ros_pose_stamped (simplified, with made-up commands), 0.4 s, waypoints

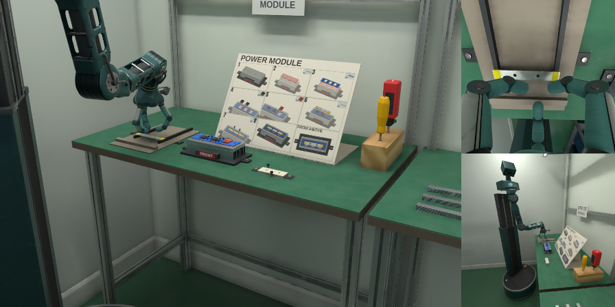R 251 326 839, 0 0 -100, 25 -97 0, 33, tips 0 -25 136, 22 12 137, -21 12 136. Base. Camera 159 -1182 1303, 22 91 -34, 97 -24 -1
pose: {position: {x: 0.2507, y: 0.3260, z: 0.8393}, orientation: {x: -0.992, y: -0.128, z: 0.001, w: 0.002}}
gripper: {position: 0.0333}
thumb: {thumb_x: 0.0000, thumb_y: -0.0253, thumb_z: 0.1363}
index: {index_x: 0.0217, index_y: 0.0125, index_z: 0.1369}
middle: {middle_x: -0.0213, middle_y: 0.0123, middle_z: 0.1360}
base: {forward: 0.0000, left: 0.0000, turn_left: 0.000}

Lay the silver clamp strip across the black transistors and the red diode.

pose: {position: {x: 0.2543, y: 0.3302, z: 0.8390}, orientation: {x: -0.992, y: -0.126, z: 0.001, w: 0.002}}
gripper: {position: 0.0330}
thumb: {thumb_x: 0.0000, thumb_y: -0.0252, thumb_z: 0.1363}
index: {index_x: 0.0212, index_y: 0.0117, index_z: 0.1369}
middle: {middle_x: -0.0208, middle_y: 0.0121, middle_z: 0.1359}
